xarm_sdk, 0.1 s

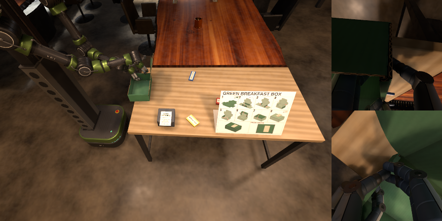R 615 124 896, 31 17 -94, 72 -68 11, 0, tips 0 -2 141, 12 2 145, -12 2 143. L 552 121 833, 44 0 -90, -3 100 -2, 4, tips 0 9 143, 12 -12 144, -12 -12 146. Base. Camera 938 -889 1817, -11 56 -82, 99 8 -7
right.set_servo_cartesian([615.1, 124.2, 895.6, 173.1, -19.6, 48.8])
right.set_gripper_position(0)
right.move_thumb(0.0, -1.7, 140.9)
right.move_index(11.5, 2.1, 144.7)
right.move_middle(-11.5, 2.2, 142.6)
left.set_servo_cartesian([552.3, 120.8, 833.4, -178.9, 26.4, -177.9])
left.set_gripper_position(24)
left.move_thumb(0.0, 8.7, 142.8)
left.move_index(11.5, -12.3, 144.2)
left.move_middle(-11.5, -11.6, 146.2)
base.move(0.0, 0.0, 0.0)

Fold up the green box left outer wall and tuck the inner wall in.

right.set_servo_cartesian([606.1, 119.1, 871.0, 173.6, -18.9, 48.7])
right.move_thumb(0.0, -5.3, 143.0)
right.move_index(11.5, 3.6, 145.2)
right.move_middle(-11.5, 3.3, 145.7)
left.set_servo_cartesian([552.3, 120.2, 832.2, -178.9, 26.2, -177.9])
left.set_gripper_position(0)
left.move_thumb(0.0, -8.4, 134.3)
left.move_index(11.5, 0.1, 138.7)
left.move_middle(-11.5, 4.7, 139.6)
base.move(-0.2, 0.0, 0.0)
